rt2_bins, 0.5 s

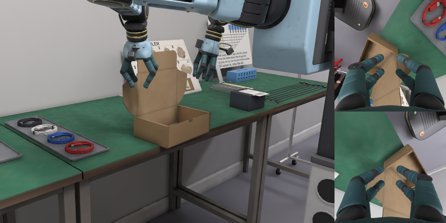R 476 -141 193, 13 22 -97, -81 58 2, 25, tips 19 -21 131, 19 21 131, -19 21 131, -19 -21 131. L 464 172 210, 14 -22 -97, 82 58 -2, 26, tips 18 21 131, 19 -21 131, -19 -21 131, -19 20 131. Base. Camera -353 907 426, 66 -70 -27, -72 -69 3

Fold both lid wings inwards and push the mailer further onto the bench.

0 174 136 149 130 129 234 196 128 128 128 128 128 128 128 128 128 128 128 128 169 126 138 127 128 50 195 128 128 128 128 128 128 128 128 128 128 128 128 128 128 128
